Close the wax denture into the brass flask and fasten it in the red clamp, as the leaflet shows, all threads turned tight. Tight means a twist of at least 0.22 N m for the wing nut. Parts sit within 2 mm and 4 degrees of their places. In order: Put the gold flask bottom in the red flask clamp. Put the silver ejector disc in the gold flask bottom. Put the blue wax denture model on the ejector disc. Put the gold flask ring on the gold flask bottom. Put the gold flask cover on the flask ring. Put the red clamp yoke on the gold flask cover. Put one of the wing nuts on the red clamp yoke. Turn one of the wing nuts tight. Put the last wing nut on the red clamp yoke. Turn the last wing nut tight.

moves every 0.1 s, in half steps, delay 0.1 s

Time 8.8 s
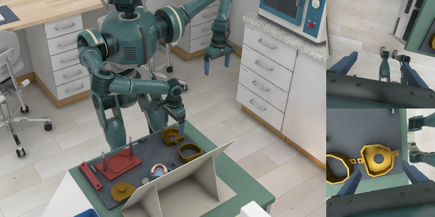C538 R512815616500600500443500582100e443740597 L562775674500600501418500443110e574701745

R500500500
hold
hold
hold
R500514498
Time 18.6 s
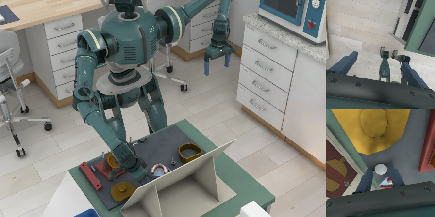C538 R483826547534591523443501582037e422758594 L562775674500600501418500443110e574701745

R500500500500500500495
R500500500500500500495
R500500500500500500495
hold
R500496500500500500495
R498484502497500507500
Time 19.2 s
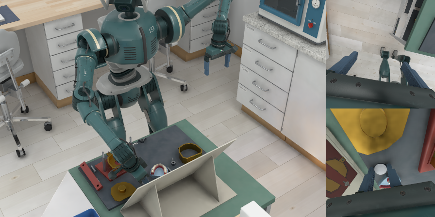C538 R483826547534591523443501582031e422758594 L562775674500600501418500443110e574701745

R493468505492500513500
R473452522488498516500
R453444539490496516500
R435450554490494514500
R428462563492492515500
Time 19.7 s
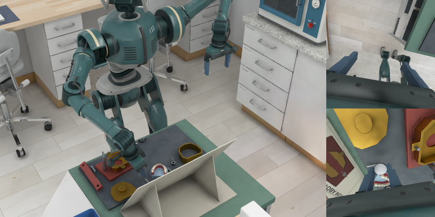C538 R475814553523596515442501581031e405747594 L562775674500600501418500443110e574701745

R423476568492492515500
R423494566490492516500e419476526
R435518554490494516500
R452536542490494516500
R471544524490496516500
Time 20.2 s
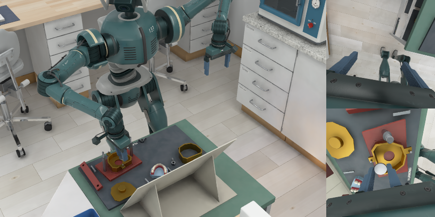C538 R457813569508600505437501577031e386742599 L562775674500600501418500443110e574701745

R485540510490496514500
R495524505
R500506502498500502500
R500500500
hold
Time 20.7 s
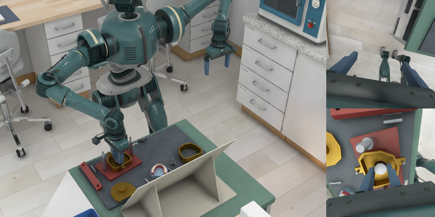C538 R454820571500600500435500576031e387743599 L562775674500600501418500443110e574701745

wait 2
R500502500
R500506500
R500510500
R500510500498500500500
R500510500
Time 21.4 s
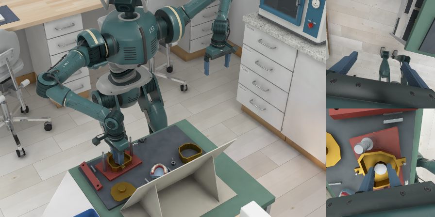C538 R454821571500600500435500576031e388744599 L562775674500600501418500443110e574701745

R500510500
R500506500
hold
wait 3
R500502500500500500510
R500502500500500500507
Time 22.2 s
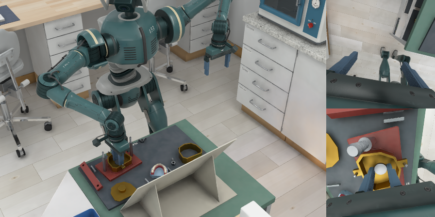C538 R454823571500600499435501576031e388744599 L562775674500600501418500443110e574701745

hold
hold
R500492500
R500478500
R506460499500500500495
